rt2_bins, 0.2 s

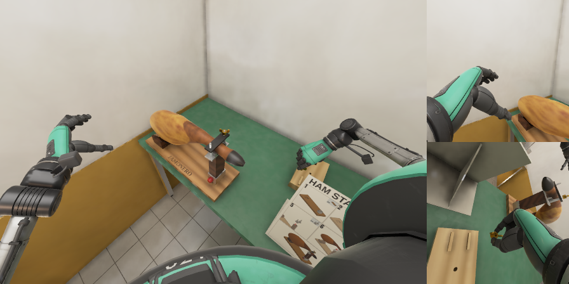R 342 -486 142, 19 1 -98, -15 99 -2, 5, tips 15 32 124, 16 60 126, 7 45 63, -11 42 56, -22 42 51. L 492 210 389, 71 -42 -57, -70 -41 -58, 93, tips 15 7 124, 21 -100 125, 4 -101 126, -12 -101 122, -27 -99 105. Base. Head -16 48. Camera 76 -22 724, 64 -18 -74, -27 -96 0

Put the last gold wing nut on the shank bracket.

0 151 148 148 128 128 128 255 128 128 128 128 128 128 128 128 128 128 128 128 128 128 128 128 128 128 128 128 128 8 128 128 128 128 128 128 128 128 128 128 128 128 128 128 128 128 128 128 128 128
